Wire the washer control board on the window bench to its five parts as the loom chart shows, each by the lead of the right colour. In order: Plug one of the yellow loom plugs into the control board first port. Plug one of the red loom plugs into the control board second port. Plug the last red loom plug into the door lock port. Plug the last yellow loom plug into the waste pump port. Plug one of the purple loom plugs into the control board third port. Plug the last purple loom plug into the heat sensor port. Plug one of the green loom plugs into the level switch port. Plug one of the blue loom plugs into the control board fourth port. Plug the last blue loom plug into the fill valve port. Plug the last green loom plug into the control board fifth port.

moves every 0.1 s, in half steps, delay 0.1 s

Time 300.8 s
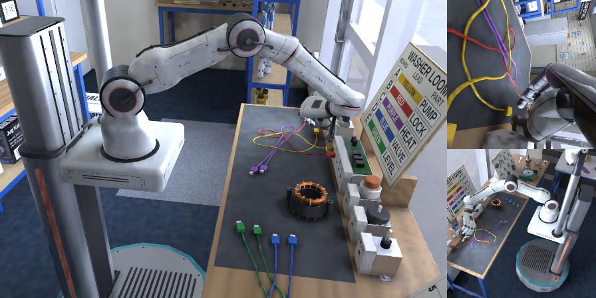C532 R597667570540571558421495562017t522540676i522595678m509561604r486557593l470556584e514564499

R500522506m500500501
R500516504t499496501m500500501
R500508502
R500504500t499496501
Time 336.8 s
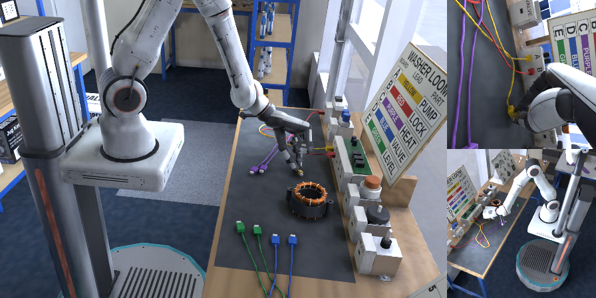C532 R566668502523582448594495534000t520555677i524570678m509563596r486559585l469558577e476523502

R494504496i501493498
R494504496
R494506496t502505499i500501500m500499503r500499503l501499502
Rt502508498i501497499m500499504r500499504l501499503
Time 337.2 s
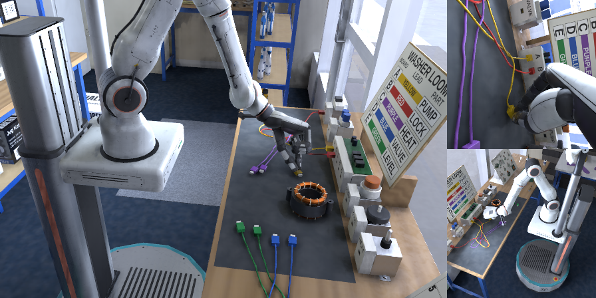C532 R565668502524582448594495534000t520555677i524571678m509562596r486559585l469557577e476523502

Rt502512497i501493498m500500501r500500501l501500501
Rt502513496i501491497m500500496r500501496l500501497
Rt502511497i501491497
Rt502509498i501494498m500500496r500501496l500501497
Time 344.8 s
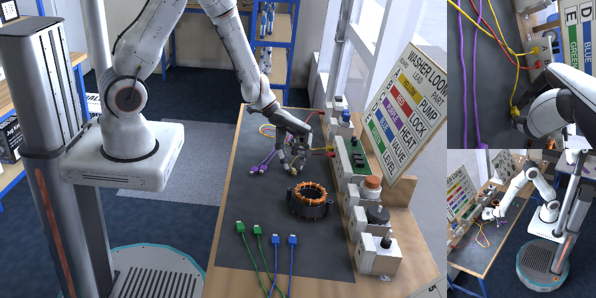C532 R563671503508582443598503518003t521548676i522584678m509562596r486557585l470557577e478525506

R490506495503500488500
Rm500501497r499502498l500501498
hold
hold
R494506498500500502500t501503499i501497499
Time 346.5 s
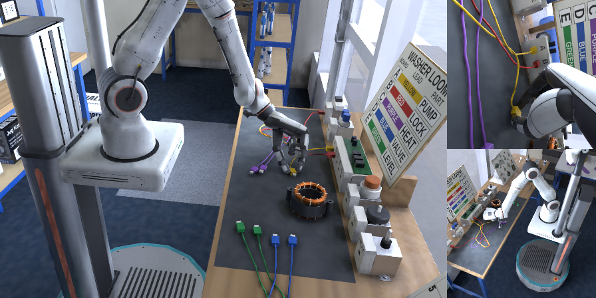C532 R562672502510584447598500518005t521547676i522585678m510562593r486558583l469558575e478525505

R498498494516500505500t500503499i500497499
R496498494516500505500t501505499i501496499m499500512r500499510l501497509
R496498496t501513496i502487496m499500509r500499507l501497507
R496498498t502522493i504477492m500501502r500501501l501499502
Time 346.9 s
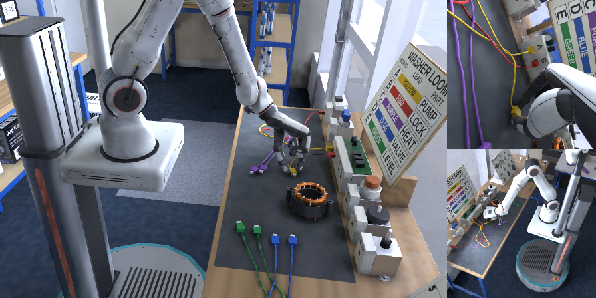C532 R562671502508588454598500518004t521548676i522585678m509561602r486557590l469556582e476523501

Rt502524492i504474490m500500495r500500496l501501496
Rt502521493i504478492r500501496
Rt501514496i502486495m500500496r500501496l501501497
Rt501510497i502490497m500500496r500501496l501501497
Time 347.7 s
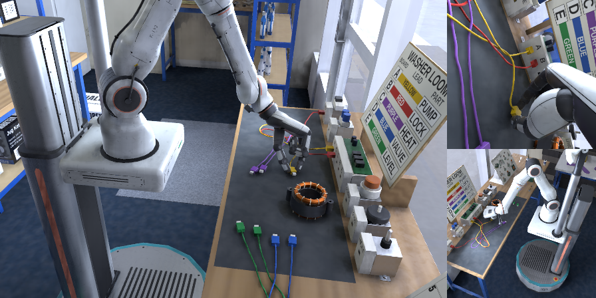C532 R562670502508588454598501518004t521548676i523584678m509562592r486559581l469558573e475522501

R498486498
Rm500502498r499502499
hold
hold
hold
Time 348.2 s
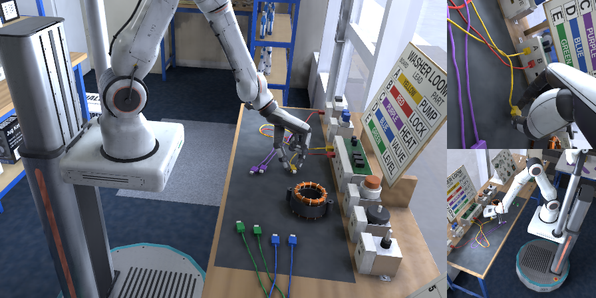C532 R562668502508588454598501518005t521548676i523584678m509564589r485561580l469559572e473522500

R500482498
R502464496
R505450490498490498500t502513497i501488496
R507444482494480496500t502511497i501489497
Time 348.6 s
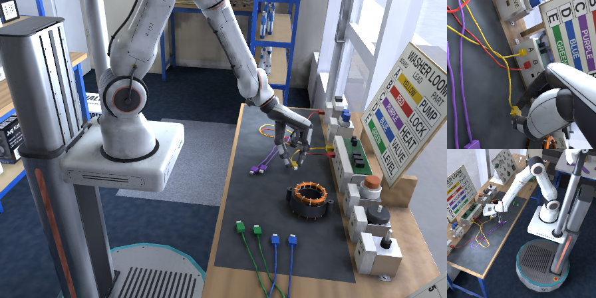C532 R563662501510588453598500521005t521548676i523584678m509564589r485561580l469559572e469519498

R511450477492472494500t502513496i502488496
R516460473490468493500t502515495i503485495
R516472471492468494500t502518495i503482494
R514478471494472494500t502520493i503480492
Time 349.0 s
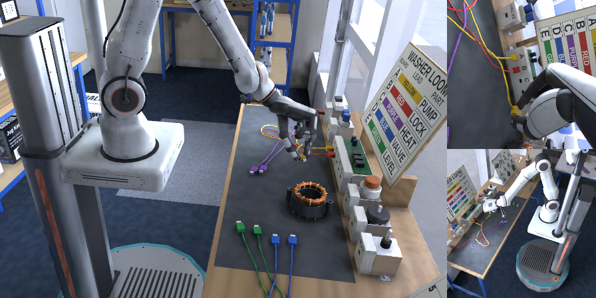C532 R567653496525584451590498543004t522548676i523584678m509564589r485561580l469559572e461515492

R510484472496474494500t502524492i503476491
R509488476498478496500t503526491i504475490
R507490480498482496500
R507492480498482496500
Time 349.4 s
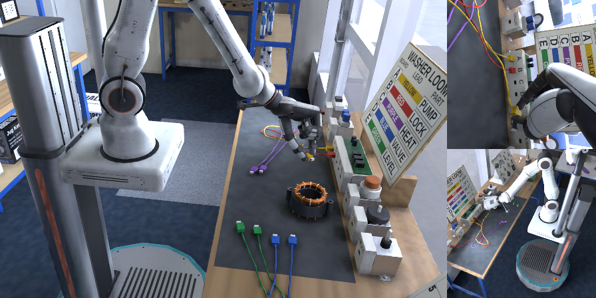C532 R570650491536581454582496558004t522549676i523583678m509564589r485561580l469559572e459514488

R507492480498482496500
R507494478500482496500
R507494478500482498500
R505496478502482498500
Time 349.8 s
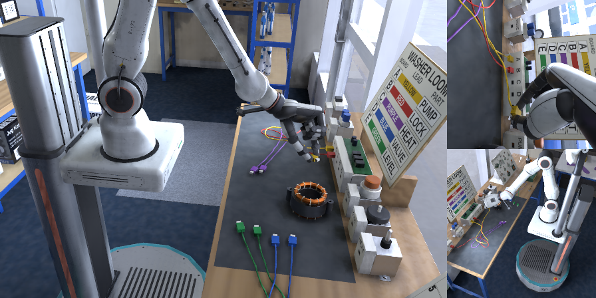C532 R572648487544580459573495569004t522549676i523584678m509564589r485561580l469559572e459514485

R507494478502482498500
R505496478502480498500
R507496478502480498500
R507496478502482500500
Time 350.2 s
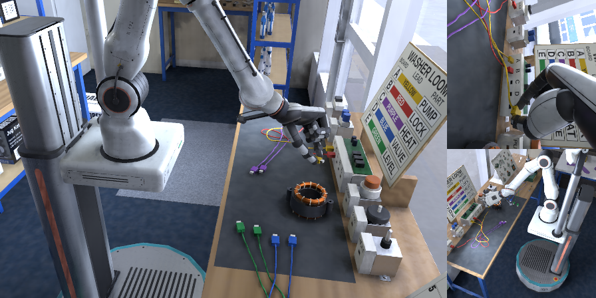C532 R574648483551580467562493578004t522549676i523584678m509564589r485561580l469559572e460515481

R509494474502480500500
R510496469504474500500
R512496461506470502500
R515496455506466504500
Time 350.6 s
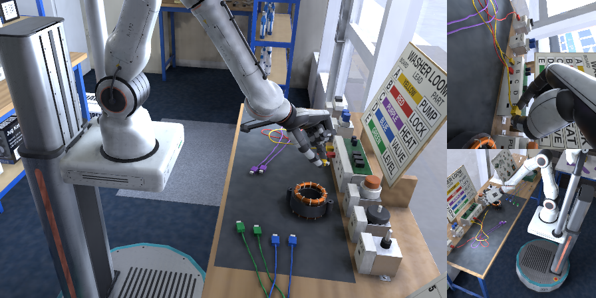C532 R577647477556580479546491588004t522549676i523584678m509564589r485561580l469559572e464516476

R515496451508464506500
R515496447508464508500
R515498443505466510500
R515500441506470508500
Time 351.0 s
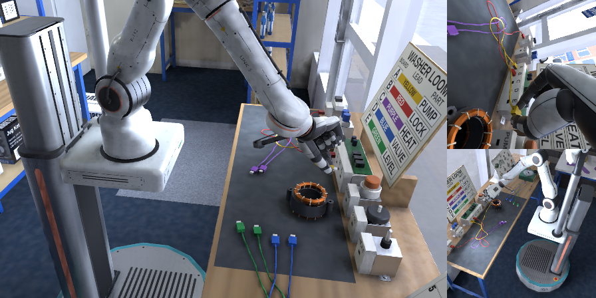C532 R580646467554584497522489597004t522549676i523584678m509564589r485561580l469559572e474522466

R511504441504476506500
R507508452502486504500
R502510470
R499506486t502523492i503478492
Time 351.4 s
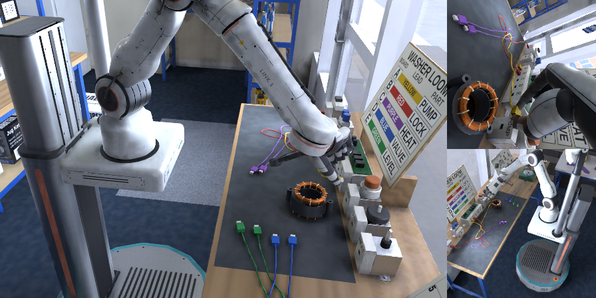C532 R581648457551586505510487599004t522549676i523584678m509564589r485561580l469559572e480528458

Rt502515495i502485495r500501499l500501499
Rt501511497i501490497
hold
Rt501511497
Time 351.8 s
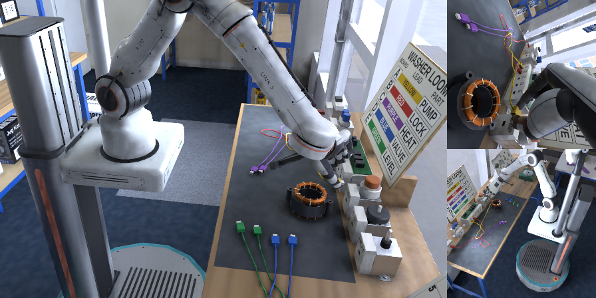C532 R581649457551586505511488599005t522548676i522584678m509564589r486562579l468560572e480528458

hold
R498498502
hold
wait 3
R500508500498498498500
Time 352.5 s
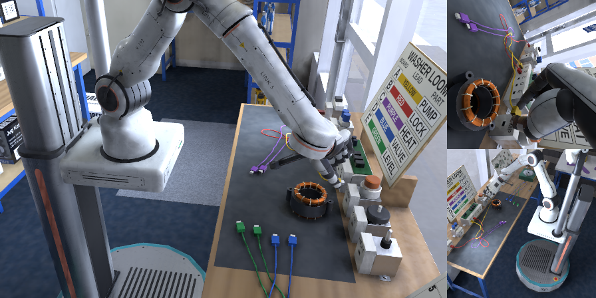C532 R581649457551586505511488599005t522548676i522584678m509564589r486562579l468560572e480528458

R502518498498496498500
R504526498
R504528498500498500500
R504530498
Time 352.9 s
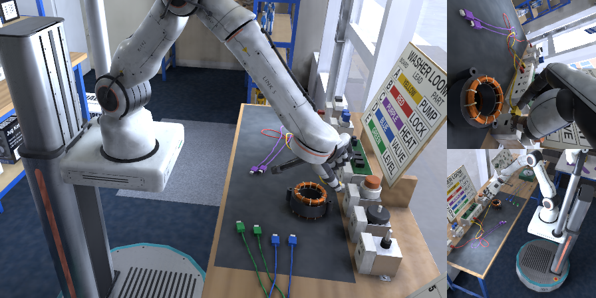C532 R582653457552585505509488599005t522548676i522584678m509564589r486562579l468560572e484531457

R506528498
R506526498
R504524500
R502518500
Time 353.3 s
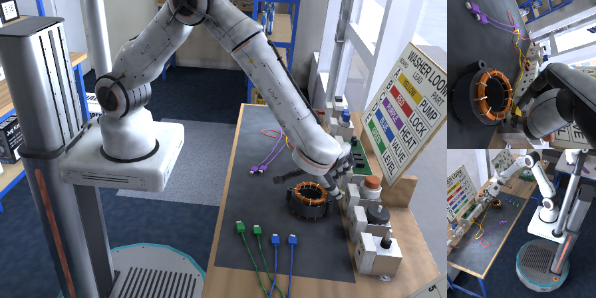C532 R584660456552585506508489599005t522548676i522584678m509564589r486562579l468560572e488535455

R500514500
R500510500
R500506500
R500502500
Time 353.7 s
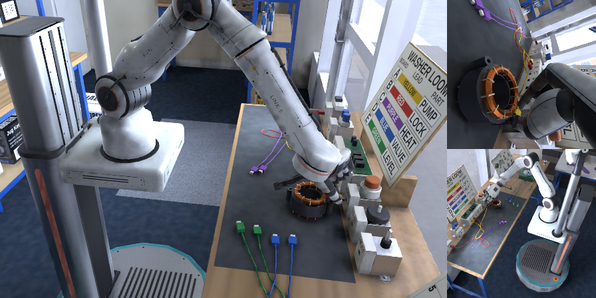C532 R585663456552585506508489599005t522548676i522584678m509564589r486562579l468560572e489536454

hold
hold
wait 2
R500498500
R504498498
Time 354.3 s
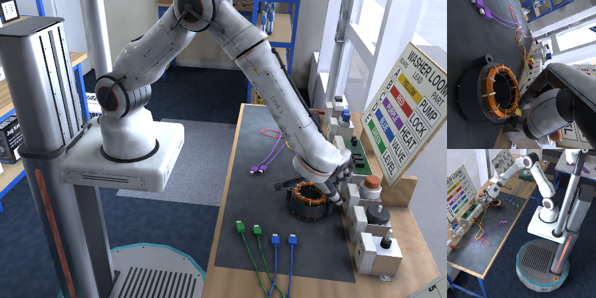C532 R585663456552585505508489599005t522548676i522584678m509564589r486562579l468560572e489536454

R508500498
R510500499
hold
Rt499512496i502488496l501499501
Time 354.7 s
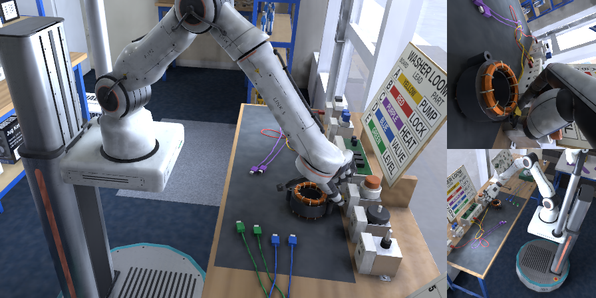C532 R587663456551586506508489599005t523548676i522584678m509564589r486562579l468560572e490537454

Rt500515495i503485495
Rt500518495i503482494
Rt500521494i503480493
R502498500t501524492i504476491
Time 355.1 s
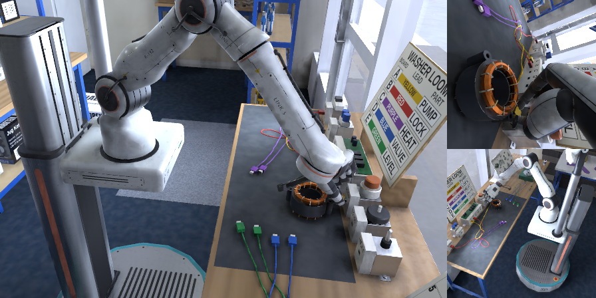C532 R587663456551586506508489599004t522548676i523584678m509564589r486562579l469559572e490537454

R506498498t501526491i504475490
R510498499
R512498499t501525491
R514498499
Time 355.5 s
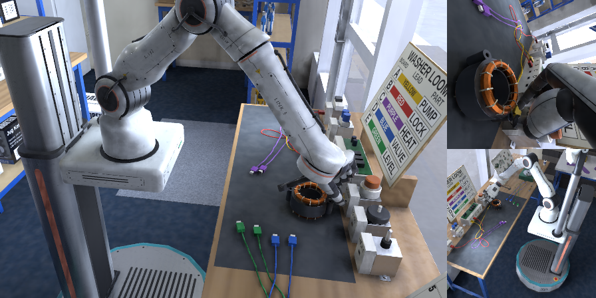C532 R587663456551586506508489599004t523549676i523584678m509564589r486562579l469559572e491538454

R516498499
R520500497
R500500500500500500500
R498500500500502498500
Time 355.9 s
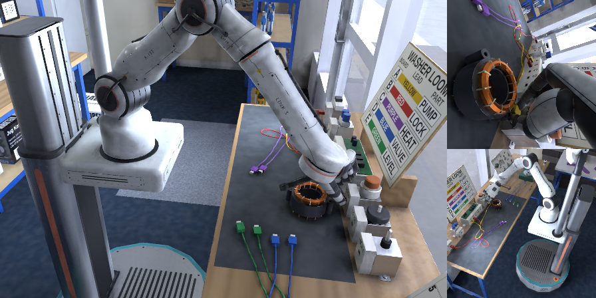C532 R588663456551586506508489599004t524549676i523584678m509564589r486562579l469559572e491538454

hold
hold
Rt502525491
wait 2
R498498500
R494498502
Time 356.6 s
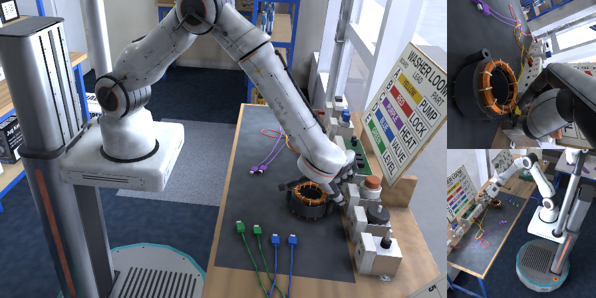C532 R587664456551586505509489599004t523549676i522584678m509564589r486562579l469559572e490538454

hold
R494498502t502518494i503482494
Rt502520493i503480493
Rt503523492i504477491
Rt503526491i504475490
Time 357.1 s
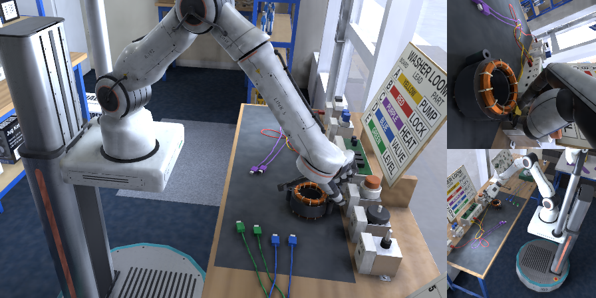C532 R587664456552585505509489599004t522549676i522584678m509564589r486562579l469559572e490537454

R498498500
R502498500
R506498498498498500500
R510498499t502518494i503482494
R512500497t502520493i503480493
